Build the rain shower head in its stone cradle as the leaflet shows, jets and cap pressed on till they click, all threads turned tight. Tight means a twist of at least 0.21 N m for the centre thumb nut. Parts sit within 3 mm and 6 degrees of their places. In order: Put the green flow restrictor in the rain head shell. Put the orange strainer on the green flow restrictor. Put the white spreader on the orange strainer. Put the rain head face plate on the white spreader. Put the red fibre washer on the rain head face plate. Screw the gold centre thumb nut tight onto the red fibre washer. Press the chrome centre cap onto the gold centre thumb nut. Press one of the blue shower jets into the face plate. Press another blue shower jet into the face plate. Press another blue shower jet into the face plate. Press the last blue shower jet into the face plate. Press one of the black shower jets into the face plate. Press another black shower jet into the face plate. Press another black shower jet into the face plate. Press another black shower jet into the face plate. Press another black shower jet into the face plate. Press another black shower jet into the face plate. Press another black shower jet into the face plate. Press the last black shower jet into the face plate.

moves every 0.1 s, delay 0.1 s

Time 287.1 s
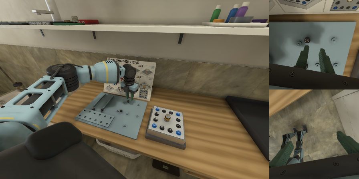C536 R610551221500600499585500447110e611508145 L489613376500600500585500448026e427545333 E532536

L493510508
hold
hold
hold
hold
L501500501
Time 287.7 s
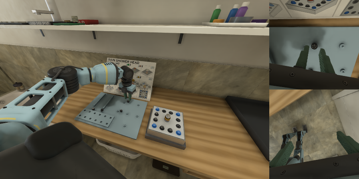C536 R610551221500600499585500447110e611508145 L486617379499600500585501448026e427548333 E532536

hold
hold
hold
L500507500
L500513500
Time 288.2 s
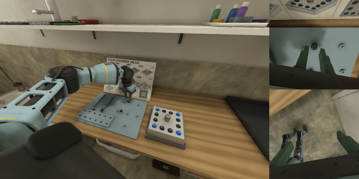C536 R610551221500600499585500447110e611508145 L486617379499600500585501448026e427548333 E532536

L500515500
L500513500
L500508500
L500502500500501500500
hold
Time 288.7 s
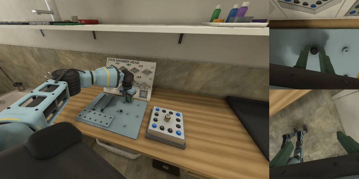C536 R610551221500600499585500447110e611508145 L486623379499600500585501448026e428551333 E532536

L500500500500500500474
hold
hold
hold
hold
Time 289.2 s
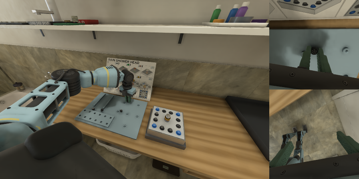C536 R610551221500600499585500447110e611508145 L486623379499600500585501447016e428551333 E532536

hold
L500491500
L501480499e498488500
L507472494
L514471487
L525475478499498500500
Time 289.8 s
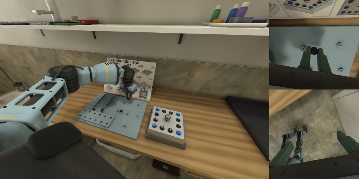C536 R610551221500600499585500447110e611508145 L489613377499600500585501447016e428546333 E532536

L535480470499497500500
L539486466500497501500e520490502
L541488465500496500500e523490502
L541489465500496500500e525493501
L540490465500496500500e527494500
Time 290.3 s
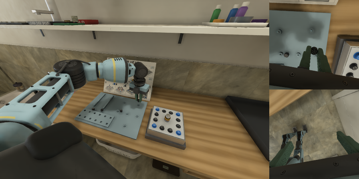C536 R610551221500600499585500447110e611508145 L510604359499600500588501453016e438541334 E532536

L541490465500496500500e530494499
L541490465499496500500e532493497
L541490464499496500500
L541488465500496499500
L540491465500496500500
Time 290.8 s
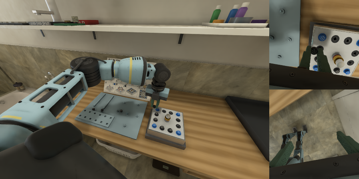C536 R610552221500600499585500447110e611508145 L530599342499600500591501459016e453538333 E532536

L540490465500496500500
L541492465500496499500e539494488
L540498466500497499500e538496486
L532511471500498500500e533505487
L524523479500498500500e525512489
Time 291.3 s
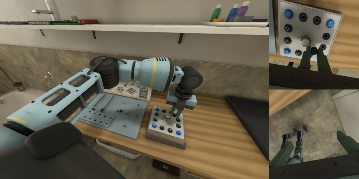C536 R610551221500600499585500447110e611508145 L551596323499600500594501466016e473536327 E532536

L513527489e514514494
L505522496
L501513499
hold
L500500500
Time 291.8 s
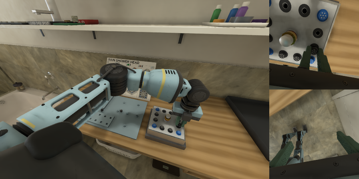C536 R610551221500600499585500447110e611508145 L556606319499600500594501467016e481542324 E532536

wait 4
L499500500
hold
hold
hold
L501502501
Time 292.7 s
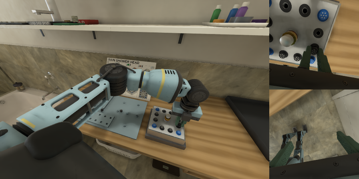C536 R610551221500600499585500447110e611508145 L556607319499600500594501467016e480542324 E532536

L501504501
L500506500
L500506500
L500508500
L500509500
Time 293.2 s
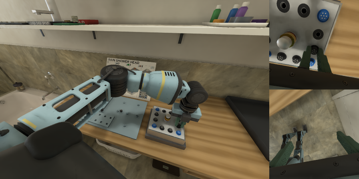C536 R610551221500600499585500447110e611508145 L556609319499600500594501467016e481543324 E532536

L500511500
L500514500
L500514500
hold
hold
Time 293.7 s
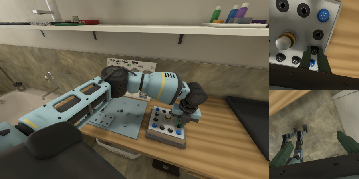C536 R610552221500600499585500447110e612508146 L557610320500600500594500467017e481544324 E532536

hold
L500506500
L500500500
L500499500
hold
hold
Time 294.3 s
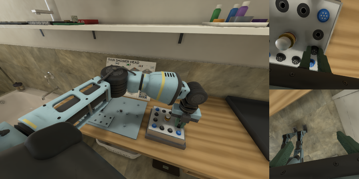C536 R610551221500600499585500447110e611508145 L556610319499600500594501467016e481544324 E532536

hold
L500498500500500500510
hold
L500499500
hold
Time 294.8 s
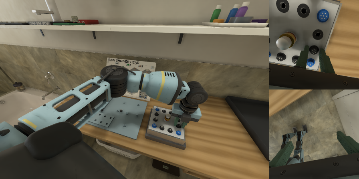C536 R610551221500600499585500447110e611508145 L556609319499600500594501467026e481544324 E532536

hold
hold
L500494500
L499485500
L494475502e493484503
L486471504e485480506
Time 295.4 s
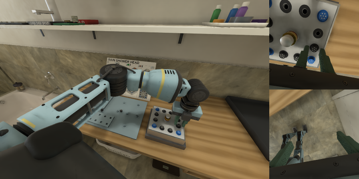C536 R610551221500600499585500447110e611508145 L556605319499600500594501467026e480542324 E532536

L470477509e470485512
L456487514e458490516
L449499517
L448506517
L448507516
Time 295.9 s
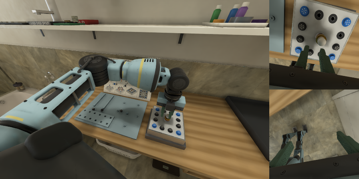C536 R610551221500600499585500447110e612508145 L536598326500600500594500467026e463536330 E532536

L448507516500499501500
L448508516e449503503
L448508516e450501499
L448507517500499500500e450504496
L449506517e449503492
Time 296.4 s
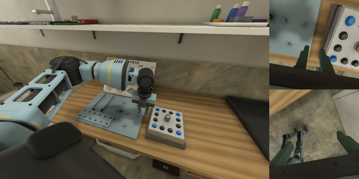C536 R610551221500600500585500447110e611509145 L508601334499600500595501468026e434538333 E532536

L448509516
L449506517500499501500
L448509516
L449507516
L448507516500499500500
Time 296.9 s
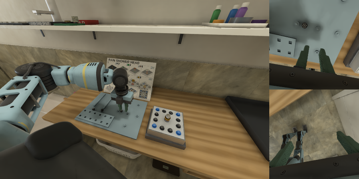C536 R610552221500600499585500447110e611508145 L479606343499600500595501469026e408541327 E532536

L448507516
L448507517
L449507517
L449507516
L449507516
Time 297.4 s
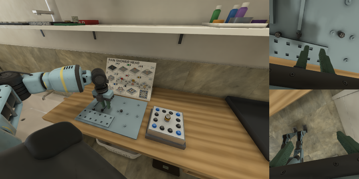C536 R610552221500600499585500447110e611509145 L449610353500600500595500470026e384546312 E532536

L450508516
L455509514500499500500
L466511511
L477512508
L489508504
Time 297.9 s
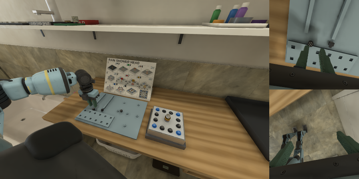C536 R610552221500600499585500447110e612508145 L429615359500600499596500471026e377547305 E532536

hold
L500500500
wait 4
L501500500
hold
hold
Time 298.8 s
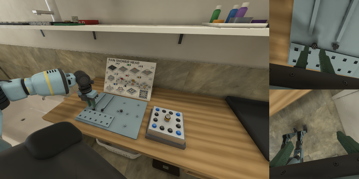C536 R610552221500600499585500447110e611508145 L427616360499600500596500471026e376547304 E532536

hold
L500508499
L500516499
L500518500
L500514500
L500507500
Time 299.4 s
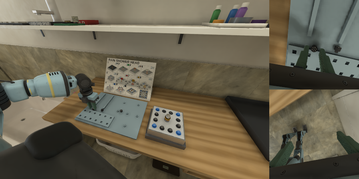C536 R610552221500600499585500447110e611508145 L427621360499600499596500471026e377548305 E532536

hold
hold
L500500500500500500474
hold
hold
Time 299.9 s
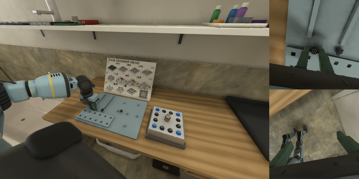C536 R610552221500600499585500447110e611508145 L427623360499600500596500471018e377548305 E532536

hold
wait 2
L501491500
L502480499
L508474497
L518473496
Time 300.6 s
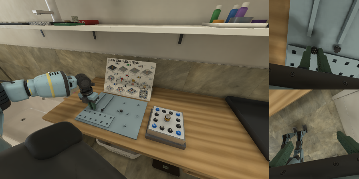C536 R610552221500600499585500447110e611508145 L427619360499600500596500471016e377548304 E532536

L533477493
L545483490501501500500
L550489488
L551493487
L551494487e528496524
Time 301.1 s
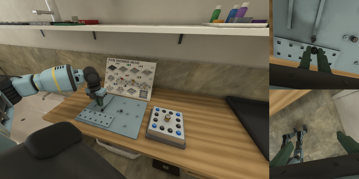C536 R610552221500600499585500447110e611508145 L446608355499600501595501470016e383547311 E532536

L551493488e531494524
L552492488501501499500
L552493488
L552493488
L551494488501500500500
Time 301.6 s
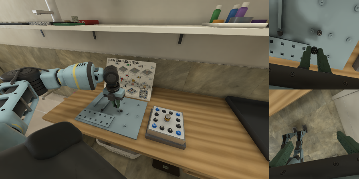C536 R610552221500600499585500447110e611508145 L474604349500600502595501469016e401545324 E532536

L551494488e542494516
L552493487501501499500e545493514
L552492488501501499500e545494511
L551494488e549496509
L551492488501501499500
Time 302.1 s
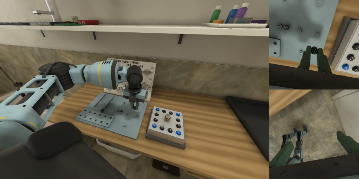C536 R610552222500600499585500447110e612508146 L502601342500600503595501469016e425543333 E532536

L551493487
L552492488
L551494488501501500500
L551494488e550495492
L551494488501500499500e550493488
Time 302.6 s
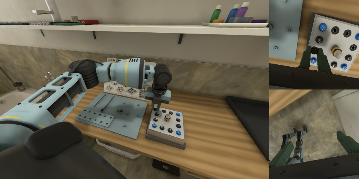C536 R610551221500600499585500447110e611508145 L530597335500600505595501467016e453541333 E532536

L551496488501500499500
L549502488
L539516490
L528526494
L515527497
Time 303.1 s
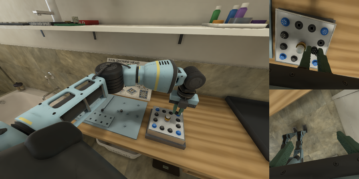C536 R610552222500600499585500447110e611508146 L556598329500600506594501467016e478542325 E532536

L505521499
L501511500
hold
L500500500
hold
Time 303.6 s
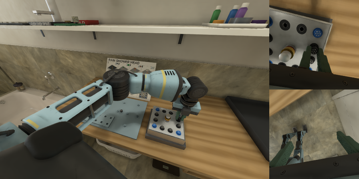C536 R610552222500600499585500447110e612508146 L560607329501600506594501467016e482547323 E532536

hold
hold
L499500500
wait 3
L500501501
L500503501
L500506500
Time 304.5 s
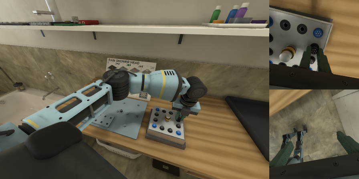C536 R610552222500600499585500447110e612508146 L560607329501600506594501467016e482547323 E532536

L500508500
L500509500
L500511500
L500511500
L500514500e501503500
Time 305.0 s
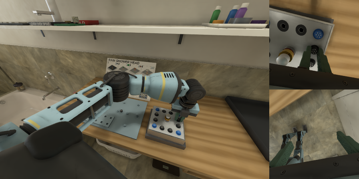C536 R611552222500600500585500447110e612509146 L560610329502600506594501467016e483549323 E532536

hold
hold
hold
hold
L500506500
L500500500
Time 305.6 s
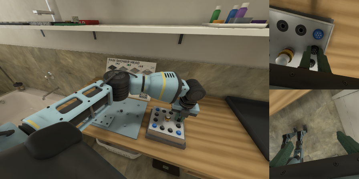C536 R610552221500600499585500447110e612508146 L560610329502600506594501467016e483548323 E532536

L500499500
hold
hold
hold
L500499500500500500510
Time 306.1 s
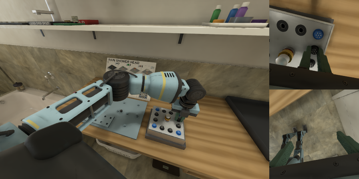C536 R610551221500600499585500447110e611508145 L560610329501600506594501467016e482547323 E532536

hold
hold
hold
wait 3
L500493500
L499485500
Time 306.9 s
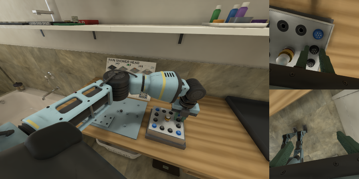C536 R610552221500600499585500447110e611508145 L560610329501600506594501467026e482547323 E532536

L493475502500502500500
L485472504500503500500
L470479510500506500500
L456493515499510501500e457494518
L449503518499513501500e451498517
